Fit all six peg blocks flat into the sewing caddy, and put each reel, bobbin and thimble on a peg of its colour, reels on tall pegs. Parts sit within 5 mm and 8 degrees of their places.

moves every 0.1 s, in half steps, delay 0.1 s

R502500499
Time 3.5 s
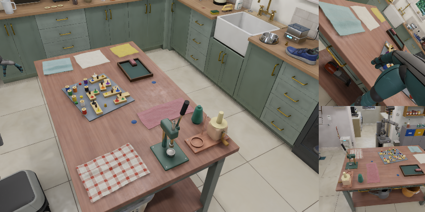C540 R274725586500600500580500560080t513490603i520589604m505590605e238668492

hold
Ri501500500
Rm501500500
Ri502500500m502500500
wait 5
B503499499
B511495497
B523491493
B535486490
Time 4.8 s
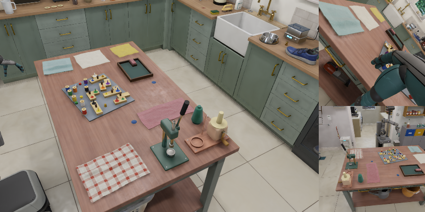C540 R277724586501600500580500560080t513490603i520589604m505590605e240668492

B544482487
B552478485
B558476483
B561474482
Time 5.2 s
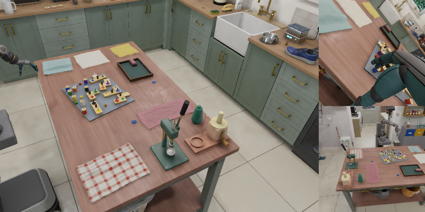C540 R302725589500600500583500556080t513490603i520589604m505590605e258668496

B562474482
B561475482
B558476483
B553478485
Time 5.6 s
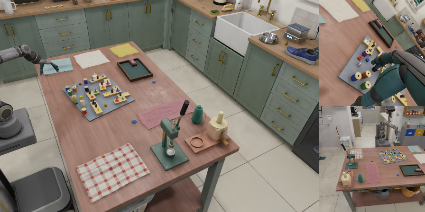C540 R334725592500600500585500552080t513490603i520589604m505590605e286668501

B545481487
B536486489
B525490492
B513495496
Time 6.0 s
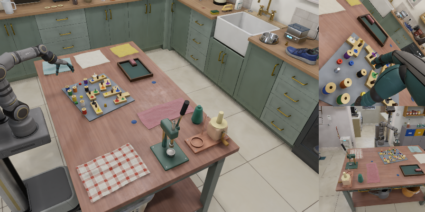C540 R357725593500600500587500549080t513490603i520589604m505590605e307668504

hold
hold
hold
hold
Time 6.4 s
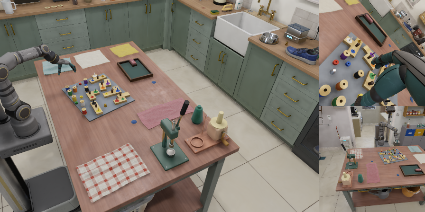C540 R358725593500600500587500549080t513490603i520589604m505590605e310668505

R506500498i500499500
R510502494t500506501i500491501m500494500
R520506485t500511501i500486501m500488500
R537512474500502500500t500512501i500486501m500488500
